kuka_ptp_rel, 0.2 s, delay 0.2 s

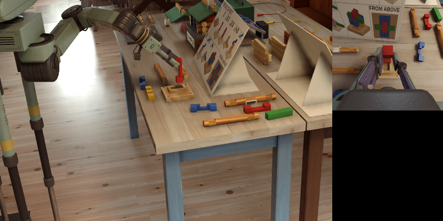R joints -90 100 71 134 111 79 111, 689 169 146, 66 23 -71, 33 -94 1, 23. Torso joints 559. Base. Camera 969 -1643 852, -16 88 -45, 99 14 -7

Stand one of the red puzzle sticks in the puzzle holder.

PTP_REL {A1 0.04, A2 0.11, A3 0.12, A4 0.00, A5 0.16, A6 -0.01, A7 0.13}
GRIP(15.3)
